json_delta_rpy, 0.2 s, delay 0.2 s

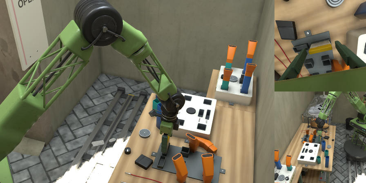R 823 -58 61, 0 0 -100, 72 69 0, 92. Base. Camera 239 -874 1049, 38 72 -58, 89 -46 1

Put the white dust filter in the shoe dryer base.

{"arm": {"position": {"x": 0.1, "y": 0.0, "z": -0.7}}}
